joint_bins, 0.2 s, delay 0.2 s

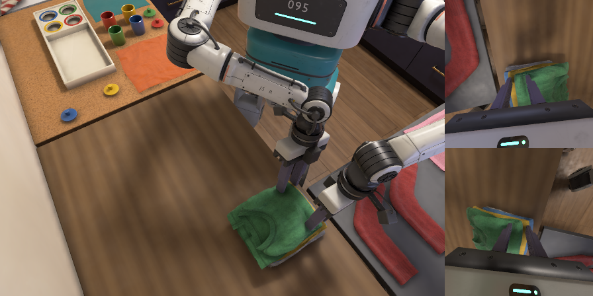R joints 93 -7 -102 86 78 -78 41, 431 118 78, 27 2 -96, -79 58 -21, 38. L joints 111 45 -126 104 -84 56 109, 499 214 81, 17 -12 -98, 80 -56 21, 38. Torso joints 351. Base. Camera 798 88 808, -47 -21 -86, -39 92 -1

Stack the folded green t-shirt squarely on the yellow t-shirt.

128 128 128 128 128 128 128 60 128 128 128 128 128 128 128 62 128 128 128 128
